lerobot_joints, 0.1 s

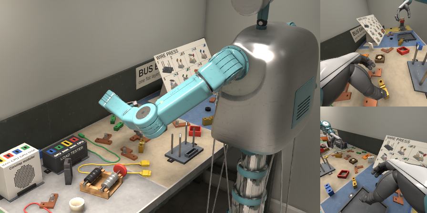R joints -16 26 34 125 78 -90 -3, 294 -303 178, -15 55 -82, 96 26 0, 67, tips 15 6 124, 24 87 125, 6 88 126. L joints 40 46 -46 81 99 -68 -33, 434 215 108, -36 -26 -89, -58 81 0, 76, tips 15 -1 124, 24 -92 125, 7 -92 125. Torso joints 431. Base. Camera -623 1442 1002, 55 -71 -44, -79 -62 1
{"right_j1.pos": -16.0, "right_j2.pos": 25.9, "right_j3.pos": 33.9, "right_j4.pos": 125.0, "right_j5.pos": 78.3, "right_j6.pos": -89.7, "right_j7.pos": -3.0, "right_grip.pos": 69, "right_thumb_x.pos": 15.1, "right_thumb_y.pos": 5.9, "right_thumb_z.pos": 124.5, "right_index_x.pos": 23.9, "right_index_y.pos": 87.3, "right_index_z.pos": 125.4, "right_middle_x.pos": 6.1, "right_middle_y.pos": 87.8, "right_middle_z.pos": 125.7, "left_j1.pos": 40.1, "left_j2.pos": 45.6, "left_j3.pos": -45.9, "left_j4.pos": 80.6, "left_j5.pos": 98.7, "left_j6.pos": -67.9, "left_j7.pos": -33.5, "left_grip.pos": 79, "left_thumb_x.pos": 14.8, "left_thumb_y.pos": -1.2, "left_thumb_z.pos": 124.1, "left_index_x.pos": 23.7, "left_index_y.pos": -92.0, "left_index_z.pos": 125.4, "left_middle_x.pos": 6.6, "left_middle_y.pos": -92.3, "left_middle_z.pos": 125.4, "t1.pos": 430.8, "forward.pos": 0.0, "left.pos": 0.0, "turn_left.pos": 0.0}

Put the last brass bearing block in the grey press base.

{"right_j1.pos": -16.1, "right_j2.pos": 25.9, "right_j3.pos": 33.9, "right_j4.pos": 125.1, "right_j5.pos": 78.3, "right_j6.pos": -89.7, "right_j7.pos": -3.1, "right_grip.pos": 69, "right_thumb_x.pos": 15.4, "right_thumb_y.pos": 6.1, "right_thumb_z.pos": 124.4, "right_index_x.pos": 23.9, "right_index_y.pos": 87.5, "right_index_z.pos": 125.4, "right_middle_x.pos": 6.1, "right_middle_y.pos": 87.2, "right_middle_z.pos": 125.3, "left_j1.pos": 42.3, "left_j2.pos": 41.4, "left_j3.pos": -46.6, "left_j4.pos": 70.3, "left_j5.pos": 99.2, "left_j6.pos": -71.5, "left_j7.pos": -42.9, "left_grip.pos": 79, "left_thumb_x.pos": 15.3, "left_thumb_y.pos": -0.9, "left_thumb_z.pos": 124.1, "left_index_x.pos": 24.3, "left_index_y.pos": -92.5, "left_index_z.pos": 125.6, "left_middle_x.pos": 6.6, "left_middle_y.pos": -92.4, "left_middle_z.pos": 125.3, "t1.pos": 430.8, "forward.pos": 0.0, "left.pos": 0.0, "turn_left.pos": 0.0}
